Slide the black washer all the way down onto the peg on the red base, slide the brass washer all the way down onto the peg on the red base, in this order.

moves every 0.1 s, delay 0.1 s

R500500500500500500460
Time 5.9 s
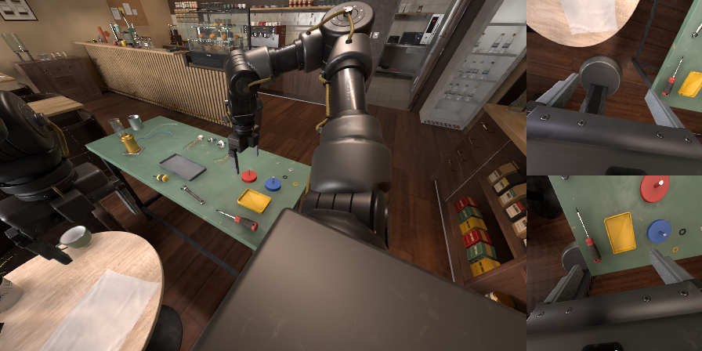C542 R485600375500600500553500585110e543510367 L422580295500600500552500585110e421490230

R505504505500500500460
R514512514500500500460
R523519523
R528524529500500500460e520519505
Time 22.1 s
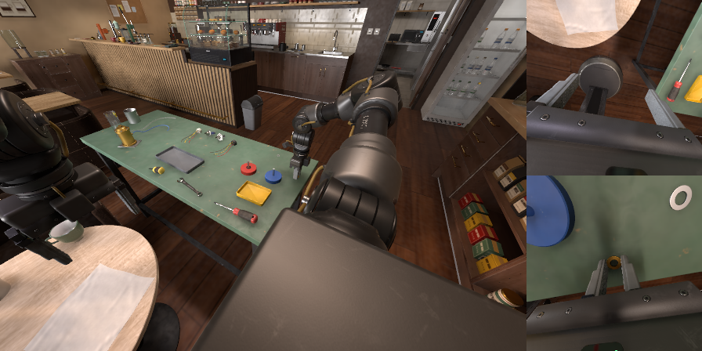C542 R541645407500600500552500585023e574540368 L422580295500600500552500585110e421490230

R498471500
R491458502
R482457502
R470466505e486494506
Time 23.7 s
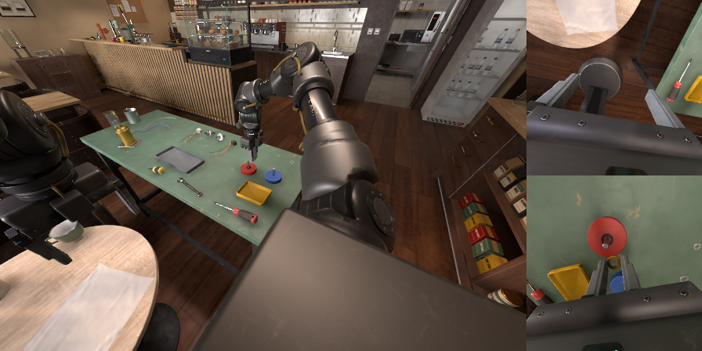C542 R487626418501600500552500585023e526528376 L422580295500600500552500585110e422490230

R493504502
R499501501
hold
hold
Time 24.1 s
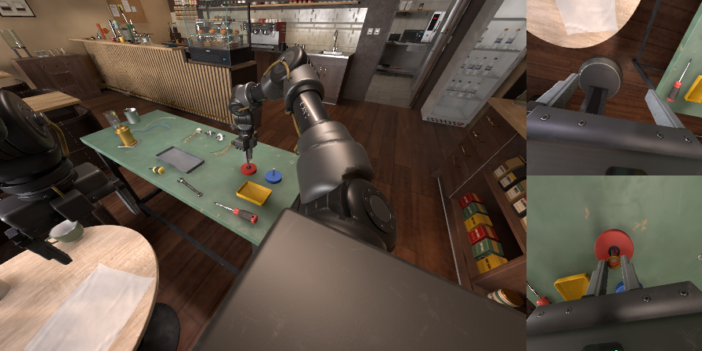C542 R482628419500600500552500585023e521529376 L422580295500600500552500585110e422490230

hold
hold
R500500500
R500501500
R500502500
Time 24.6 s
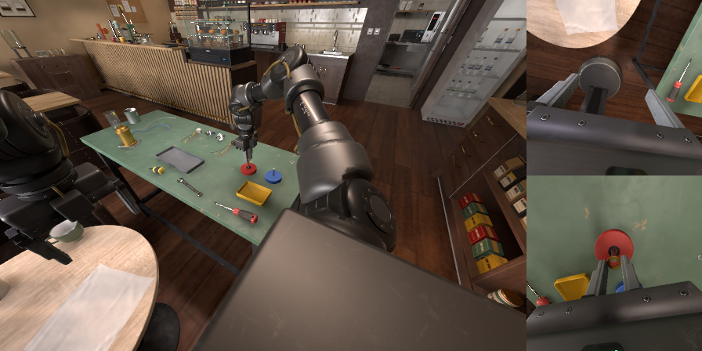C542 R482628419500600500552500585023e521529376 L422580295500600500552500585110e421490230

R500503499
R500505499
R500506500
R500506500
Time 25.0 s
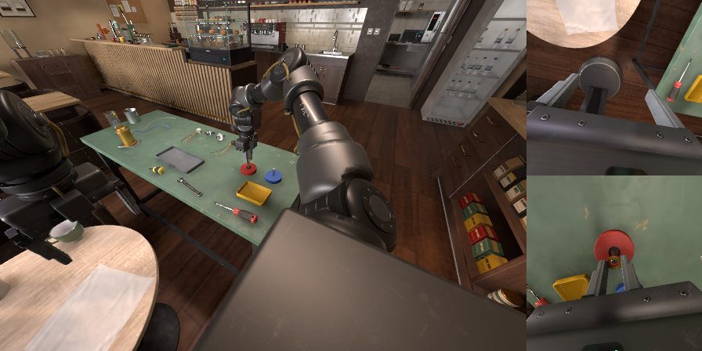C542 R482630419500600500552500585023e521530376 L422580295500600500552500585110e422490230

R500505500
R500505499
R500505500
R500506500
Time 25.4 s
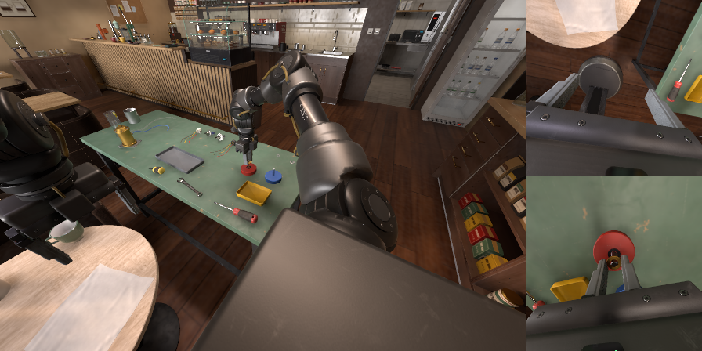C542 R482632419500600500552500585023e520531377 L422580295500600500552500585110e421490230

R500506500
R500506499
R500505499
R500505500
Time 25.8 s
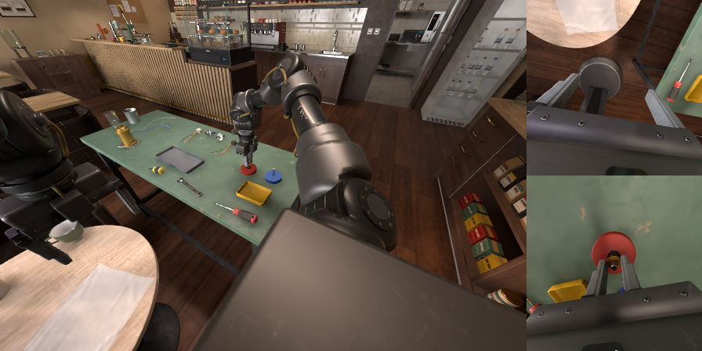C542 R482634419500600500552500585023e520533377 L422580295500600500552500585110e421490230

R500505500
R500506500
R500506500
R500505500
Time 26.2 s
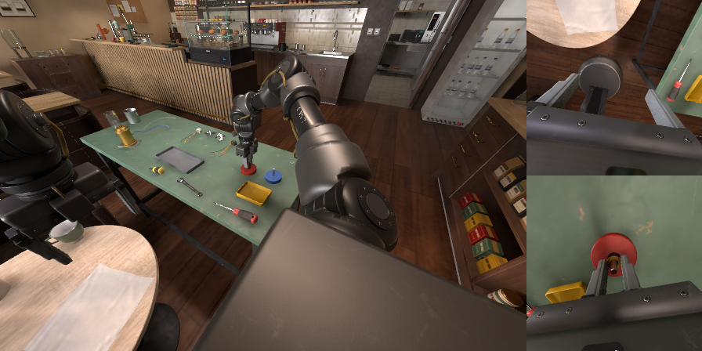C542 R482637419500600500552500585023e519534377 L422580295500600500552500585110e421490230

R500505500
R500505499
R500506499
R500505500
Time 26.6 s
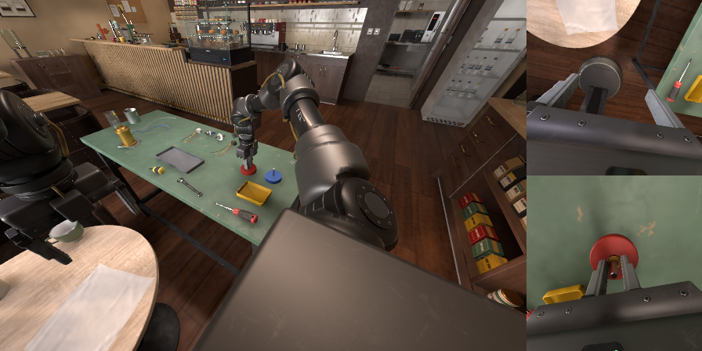C542 R482639419500600500552500585023e519536378 L422580295500600500552500585110e421490230

R500500500
hold
hold
hold
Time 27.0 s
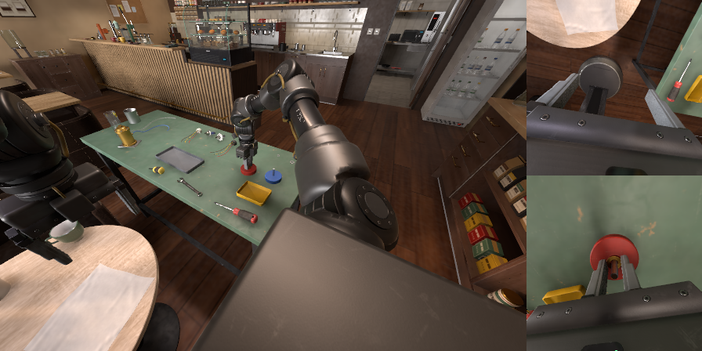C542 R482639419500600500552500585023e519536378 L422580295500600500552500585110e421490230

hold
hold
R500500500500500500517
hold
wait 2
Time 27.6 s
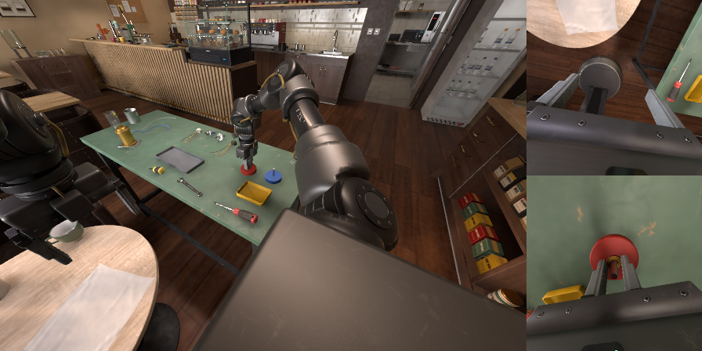C542 R482639419500600500552500585031e519536378 L422580295500600500552500585110e421490230

hold
hold
R500498500
R500486500
R500471500500500500540
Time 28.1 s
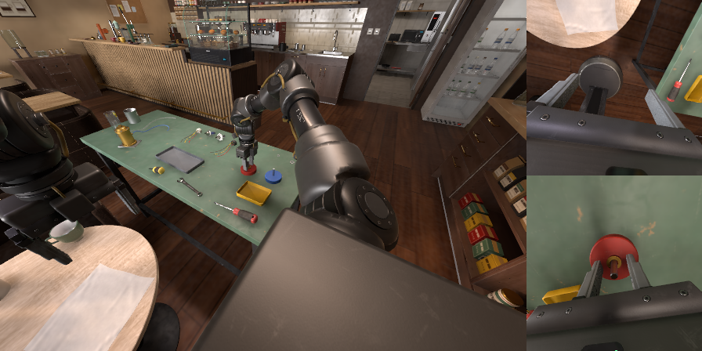C542 R482639419500600500552500585040e519536378 L422580295500600500552500585110e422490230

R500457498
R500450496
R501449489
R503453482
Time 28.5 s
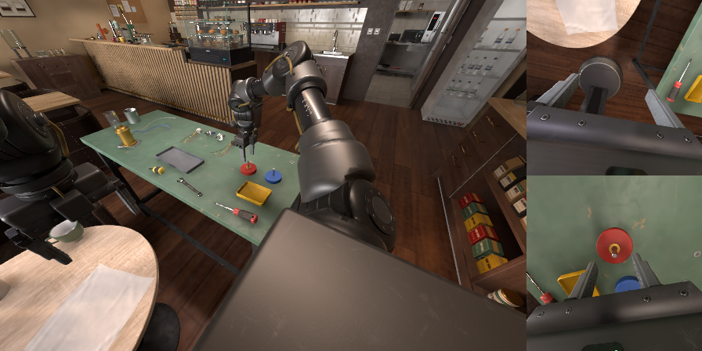C542 R482621418500600500552500585064e522527376 L422580295500600500552500585110e421490230

R503462477
R504471477
R503484484
R501494494
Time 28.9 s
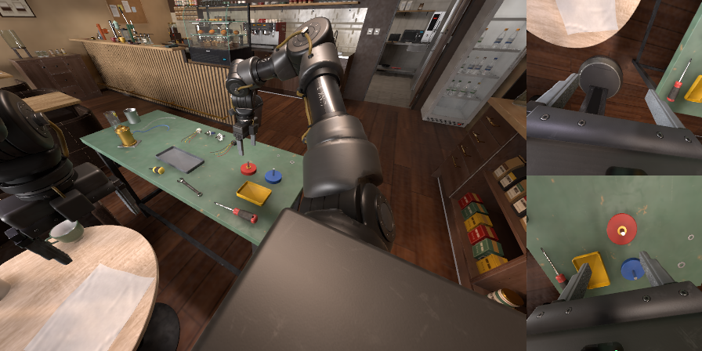C542 R484607410500600501552500585080e529517372 L422580295500600500552500585110e421490230

hold
hold
hold
hold
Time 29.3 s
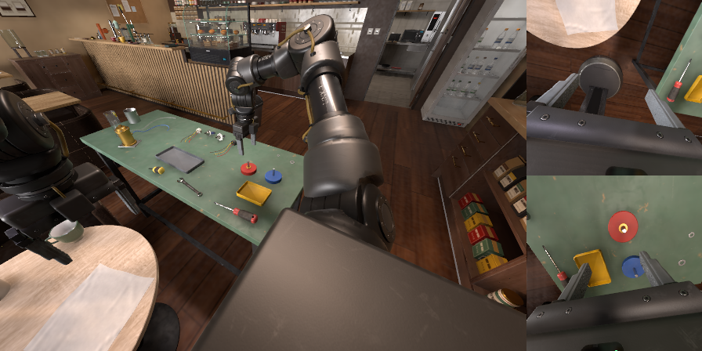C542 R484607409500600500552500585080e530516371 L422580295500600500552500585110e422490230

hold
hold
hold
hold
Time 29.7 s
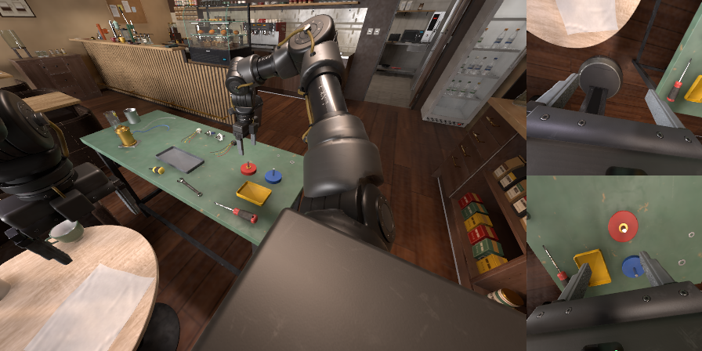C542 R484607409500600500552500585080e530516371 L422580295500600500552500585110e421490230

hold
hold
hold
hold
